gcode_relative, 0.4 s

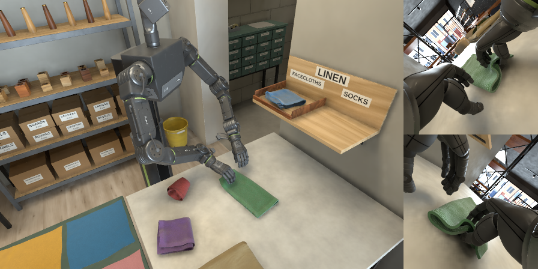R 469 -139 22, 44 -3 -90, 88 -20 44, 27, tips 12 19 105, 18 59 105, 3 59 105, -11 59 102, -23 60 92. L 480 -44 47, 18 -21 -96, -62 73 -28, 45, tips 13 -10 104, 18 -68 105, 3 -68 105, -11 -69 102, -24 -70 92. Base. Camera 756 -932 907, -38 72 -58, 90 42 -8

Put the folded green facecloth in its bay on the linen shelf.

T1 G91 G1 X1.5 Y-0.6 Z0.5 A-0.1 B0.0 C0.3 S35.6
T1 M100 (thumb) -0.1 -5.2 0.4
T1 M100 (index) -0.1 5.1 0.0
T1 M100 (middle) 0.0 4.9 0.1
T1 M100 (ring) -0.3 4.9 0.2
T1 M100 (little) 0.0 5.6 0.0
T2 G91 G1 X0.0 Y0.0 Z0.0 A0.0 B0.0 C0.0 S45.6
